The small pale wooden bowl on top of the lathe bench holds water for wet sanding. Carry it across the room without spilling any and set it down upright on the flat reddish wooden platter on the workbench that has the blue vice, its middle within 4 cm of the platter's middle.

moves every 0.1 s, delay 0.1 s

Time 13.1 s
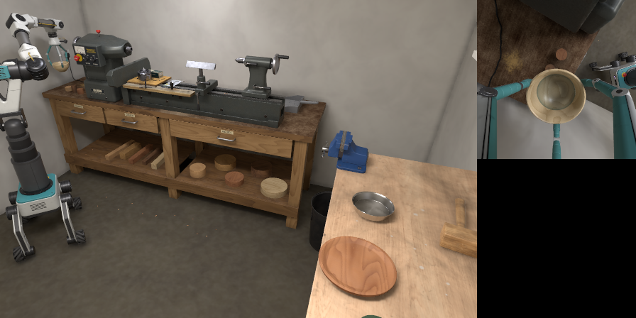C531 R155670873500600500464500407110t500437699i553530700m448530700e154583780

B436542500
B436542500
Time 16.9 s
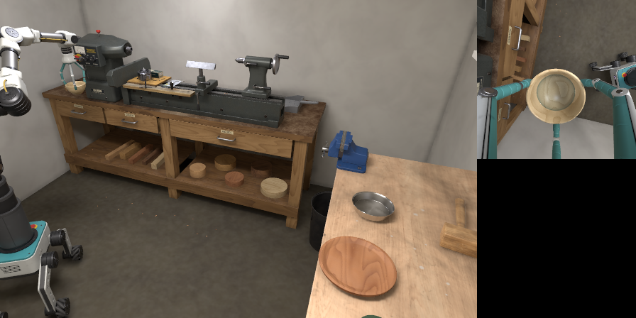C531 R247670752500600500442500418110t500437699i553530700m448530700e225583662

B472440461
B470438460
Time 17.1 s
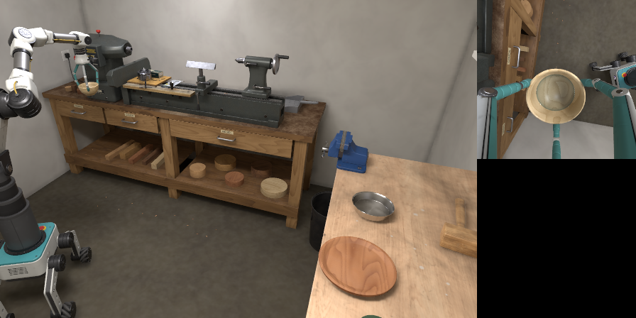C531 R270670747500600500438500422110t500437699i553530700m448530700e243583659

Ri488490499m512491499 B469436459
B469435457
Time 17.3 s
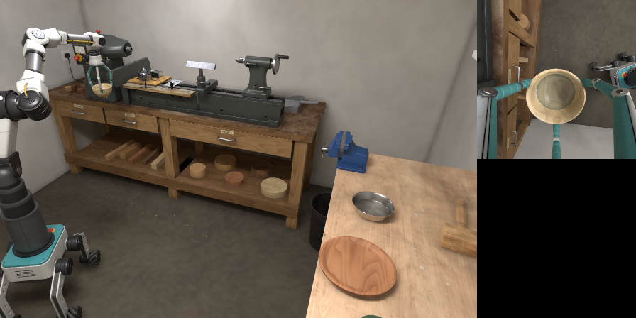C531 R294670741500600500434500425110t500437699i553530700m448530700e262583654

B468434456
B467432455
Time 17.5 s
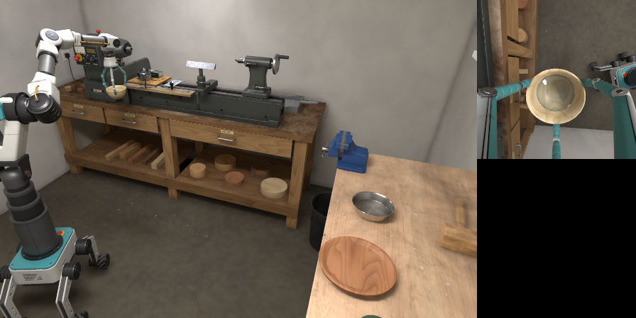C531 R319670733500600500429500429110t500437699i553530699m448530699e282583648

B467431455
B466429454
